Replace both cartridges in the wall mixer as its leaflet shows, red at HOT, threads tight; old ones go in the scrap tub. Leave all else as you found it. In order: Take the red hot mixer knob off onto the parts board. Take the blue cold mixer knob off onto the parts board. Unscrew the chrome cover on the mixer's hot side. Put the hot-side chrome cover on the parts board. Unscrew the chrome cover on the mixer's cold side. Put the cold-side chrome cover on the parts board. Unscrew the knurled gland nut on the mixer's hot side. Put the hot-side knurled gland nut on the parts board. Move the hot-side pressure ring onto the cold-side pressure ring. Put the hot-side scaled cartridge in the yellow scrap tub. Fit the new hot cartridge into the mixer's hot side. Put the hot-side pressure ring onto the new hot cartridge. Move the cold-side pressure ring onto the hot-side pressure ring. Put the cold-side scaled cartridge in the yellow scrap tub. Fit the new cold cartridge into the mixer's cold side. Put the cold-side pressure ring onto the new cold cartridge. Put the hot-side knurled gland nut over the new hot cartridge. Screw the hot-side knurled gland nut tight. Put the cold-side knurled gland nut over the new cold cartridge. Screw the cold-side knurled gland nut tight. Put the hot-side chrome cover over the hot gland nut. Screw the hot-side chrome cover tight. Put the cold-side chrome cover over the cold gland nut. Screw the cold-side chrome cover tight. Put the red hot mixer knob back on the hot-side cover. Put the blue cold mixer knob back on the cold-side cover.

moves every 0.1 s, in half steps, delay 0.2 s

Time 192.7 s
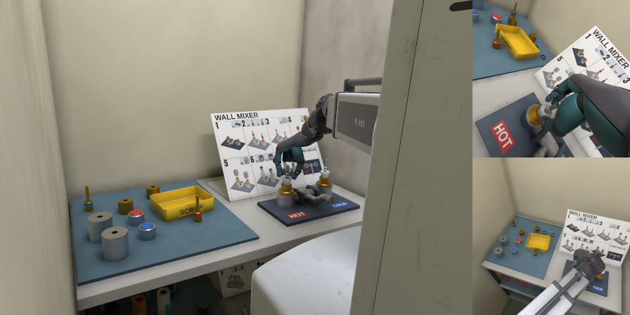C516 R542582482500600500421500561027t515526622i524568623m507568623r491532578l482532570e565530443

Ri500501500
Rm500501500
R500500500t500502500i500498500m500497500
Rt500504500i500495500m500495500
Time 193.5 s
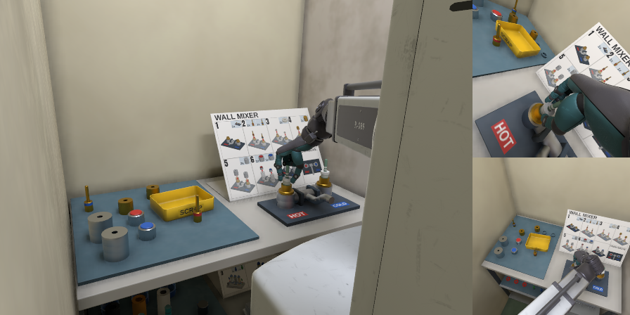C516 R542584482500600500421500561021t515529622i524564623m506565623r491531579l482532570e565531443

Ri499496499r500499496l502499496
Rt501506499r500499496l501500496
R499492502r500499496l501500497
R499474502
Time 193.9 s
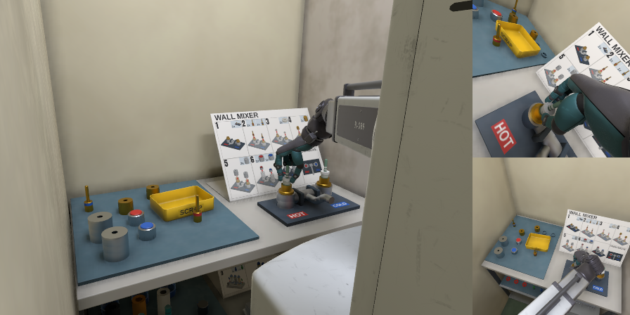C516 R542584482500600500421500561020t515530622i524565623m506566623r492530575l483531566e565531443

R499458502t500507498r500499496l501500498
R499446502
R502442501t500505499i500498500m500497500r500500497l500500499
R507444504l500500501
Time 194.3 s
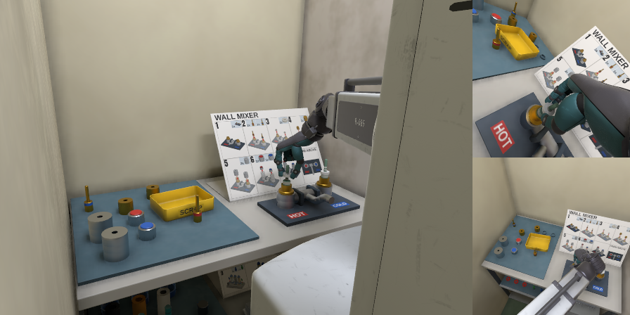C516 R542579482500600500421500561020t515529622i523564623m506565623r492529572l483531563e565527443

R524454515t500506498i500497499m500497499
R548468529t500507498
R572486543m500496498r500500498l501500500
R590504549
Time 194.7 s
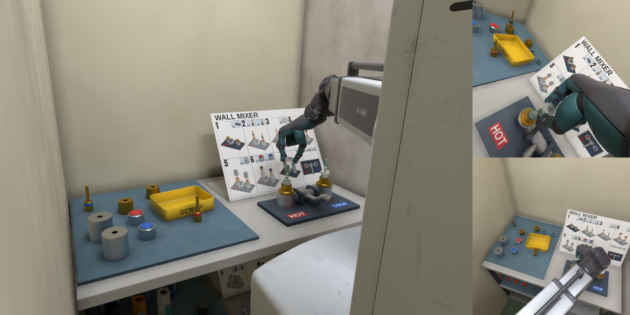C516 R545567483500600500421500561020t515529622i524564623m506566623r492529570l483531562e569517446

R597514553m500496499
R595516552
R579514544
R557510533
